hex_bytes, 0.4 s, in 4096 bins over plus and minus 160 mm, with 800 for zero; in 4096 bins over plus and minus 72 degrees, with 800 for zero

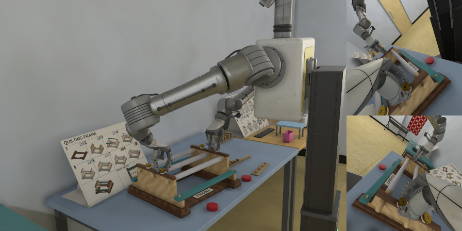R 206 557 1675, 3 100 0, -74 2 -68, 20, tips 16 32 134, 26 68 135, 7 69 135, -11 46 60. L -64 558 1405, -1 100 1, -84 0 -54, 20, tips 16 -32 134, 26 -68 135, 7 -67 135, -11 -47 60. Base. Camera 739, -1 22 98, 100 3 0

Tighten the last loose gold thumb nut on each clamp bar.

8098088007F380DC89F2E8008008008008008008008008008008008007FC7F77FF8057F9C98F4A7F48067FF800800800800800800800800800800800800
